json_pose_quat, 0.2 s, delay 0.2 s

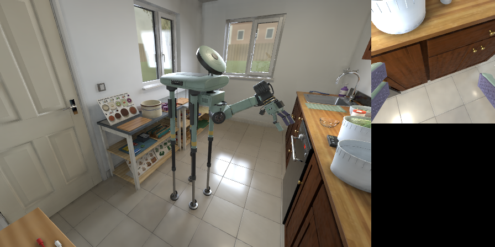R 707 -128 1114, 68 -12 -73, -17 -98 0, 112. Base. Camera 784 -1038 1467, -59 69 -41, 76 65 -1
{"arm": {"position": [0.707, -0.128, 1.114], "rotation": [0.032, 0.926, -0.081, 0.367], "gripper": 0.112}, "base": [0.000, 0.000, 0.000]}

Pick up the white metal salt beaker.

{"arm": {"position": [0.707, -0.127, 1.113]}, "base": [0.025, -0.078, 0.055]}
